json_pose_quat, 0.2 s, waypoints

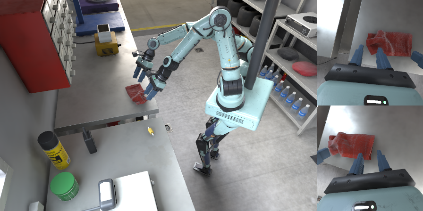R 488 275 54, 18 54 -82, 95 -31 0, 40. L 353 365 53, 37 44 -82, 77 -64 0, 40. Camera -149 1052 844, 37 -59 -72, -85 -53 0
{"right": {"position": [0.488, 0.275, 0.054], "rotation": [0.175, -0.772, -0.561, -0.242], "gripper": 0.040}, "left": {"position": [0.353, 0.365, 0.053], "rotation": [0.127, -0.864, -0.403, -0.272], "gripper": 0.040}}

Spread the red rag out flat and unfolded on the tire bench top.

{"right": {"position": [0.487, 0.276, 0.053], "rotation": [0.178, -0.771, -0.562, -0.241]}, "left": {"position": [0.354, 0.365, 0.051], "rotation": [0.124, -0.865, -0.402, -0.273]}}
